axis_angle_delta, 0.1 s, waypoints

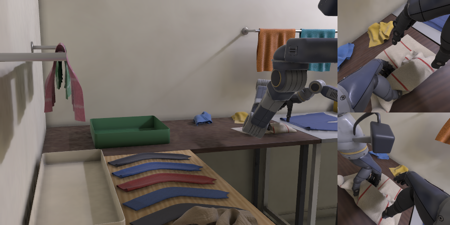R 587 -76 84, 13 34 -93, 91 33 25, 95, tips 15 -8 124, 21 102 125, 3 102 126, -12 102 122, -28 101 104. L 566 15 27, -24 -15 -96, -97 9 23, 54, tips 15 -13 125, 21 -83 126, 4 -81 126, -12 -77 122, -28 -78 109. Base. Camera -1116 980 468, 95 -25 -19, -26 -97 0

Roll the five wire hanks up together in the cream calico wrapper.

right position: -0.8 0.2 0.1; rotation: 0.45 -0.23 -0.86 4.1; gripper: 9.5; thumb: 0.0 0.0 0.0; index: 0.0 0.0 0.0; middle: 0.0 0.0 0.0; ring: 0.0 0.0 0.0; little: 0.0 0.1 -0.1
left position: 0.0 0.0 -0.1; gripper: 5.0; thumb: 0.0 -0.2 0.0; index: 0.0 0.0 0.0; middle: 0.0 0.1 0.0; ring: 0.0 0.1 0.0; little: 0.0 -0.1 0.0
base: 0.0 0.0 0.0
